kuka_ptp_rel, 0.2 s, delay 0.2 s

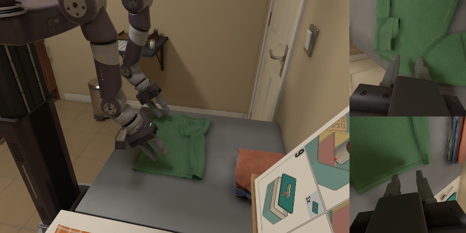R joints -5 66 73 40 0 -35 -85, 453 -157 877, 58 5 -81, 82 -2 58, 35. L joints -11 83 48 69 0 -60 -80, 398 123 862, 63 -12 -76, -77 -3 -63, 34. Torso joints 985. Base. Camera 618 -762 1424, -16 83 -54, 98 19 1

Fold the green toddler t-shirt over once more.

R: PTP_REL {A1 0.23, A2 -1.99, A3 -0.08, A4 2.17, A5 -1.13, A6 4.07, A7 1.09}
L: PTP_REL {A1 -0.43, A2 -2.85, A3 0.15, A4 3.28, A5 -0.42, A6 4.06, A7 0.86}
